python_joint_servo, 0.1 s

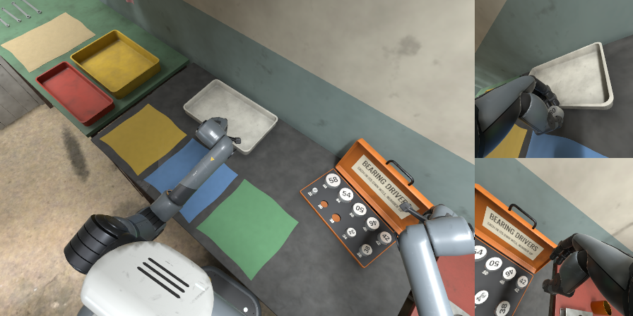R joints 20 81 -17 118 51 -77 62, 573 -395 233, 0 0 -100, 92 -39 0, 43, tips 16 17 123, 26 76 125, 6 76 124, -13 40 67. L joints 13 13 -8 104 -9 -86 40, 590 290 82, 2 1 -100, -88 -47 -2, 22, tips 17 -28 123, 25 -64 124, 6 -67 125, -14 -43 56. Torso joints 659. Base. Camera 133 -75 977, 40 26 -88, 54 -84 0
right.servo_j([0.344, 1.406, -0.295, 2.059, 0.897, -1.340, 1.074])
right.gripper.move(0.043)
right.move_thumb(0.016, 0.017, 0.123)
right.move_index(0.026, 0.076, 0.125)
right.move_middle(0.006, 0.076, 0.124)
right.move_ring(-0.013, 0.040, 0.067)
left.servo_j([0.235, 0.232, -0.146, 1.821, -0.156, -1.498, 0.693])
left.gripper.move(0.022)
left.move_thumb(0.017, -0.028, 0.123)
left.move_index(0.025, -0.064, 0.124)
left.move_middle(0.006, -0.067, 0.125)
left.move_ring(-0.014, -0.043, 0.056)
torso.move(0.659)
base.move(0.000, 0.000, 0.000)

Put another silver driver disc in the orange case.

right.servo_j([0.342, 1.406, -0.295, 2.058, 0.896, -1.338, 1.074])
right.gripper.move(0.044)
right.move_ring(-0.013, 0.040, 0.066)
left.servo_j([0.236, 0.217, -0.230, 1.844, -0.144, -1.501, 0.689])
left.gripper.move(0.007)
left.move_thumb(0.018, -0.040, 0.120)
left.move_index(0.025, -0.060, 0.123)
left.move_middle(0.006, -0.058, 0.122)
left.move_ring(-0.013, -0.043, 0.056)
